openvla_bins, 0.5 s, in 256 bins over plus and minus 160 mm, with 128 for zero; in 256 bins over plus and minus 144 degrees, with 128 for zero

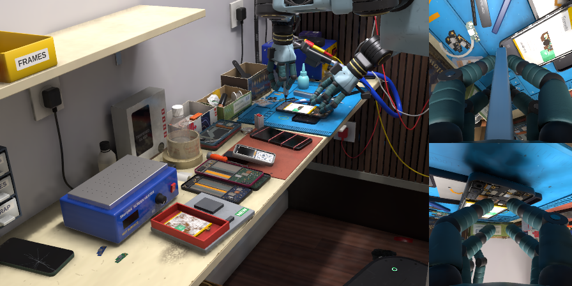R 309 -116 1647, -67 65 36, -8 42 -90, 14, tips 19 -15 131, 19 15 131, -19 15 131, -19 -14 131. L 204 -178 1717, 0 91 42, 46 38 -81, 7, tips 19 13 131, 19 -10 131, -19 -4 130, -19 6 130. Base. Camera 645, -5 -91 -42

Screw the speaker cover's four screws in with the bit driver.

128 128 128 128 128 128 37 128 128 128 128 128 128 128 128 128 128 128 128 127 120 129 129 141 134 0 128 128 128 130 128 128 128 128 128 128 128 128 128 128 128
